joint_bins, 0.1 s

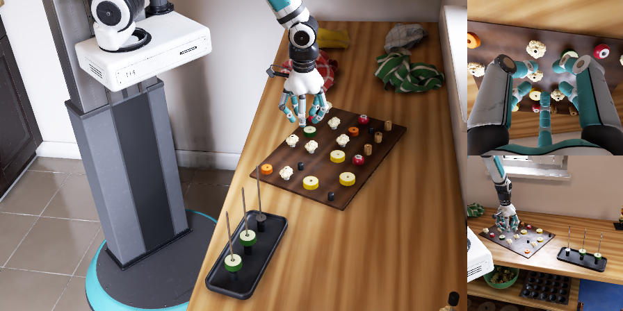R joints -40 37 111 -1 31 -19, 436 313 926, 0 -1 -100, 51 86 -1, 47, tips 0 -31 147, 30 -10 146, 18 25 146, -18 25 147, -29 -10 146. Torso joints 780. Base. Camera 1431 -606 1797, -67 45 -59, 61 79 -8

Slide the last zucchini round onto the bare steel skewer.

121 133 125 128 126 135 76 128 128 128 128 128 128 128 128 128 128 128 128 128 128 128 128 128 128 128
